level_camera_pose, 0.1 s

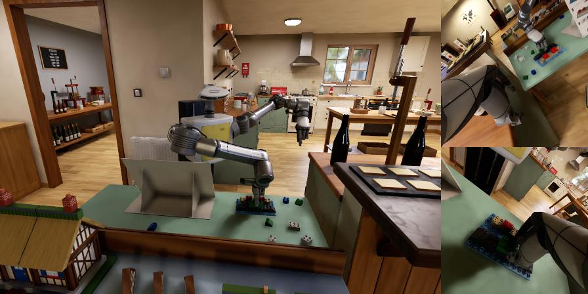R 175 587 963, 0 100 1, 11 -1 99, 14, tips 15 29 134, 17 70 135, 7 48 68, -11 46 60. L 467 377 1285, 0 100 0, 13 0 99, 35, tips 13 -15 133, 17 -86 135, 7 -47 80, -11 -44 71. Base. Camera 637, 0 30 95, 100 0 0
R544647491500600501511499599014t500500500i500500500m500500500r500500500 L617594571500600500513500599035t500500500i500500500m500500500r500500500 B500500500

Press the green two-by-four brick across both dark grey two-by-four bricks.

R545647491500600500511500599000t501541482i509456476r500499501
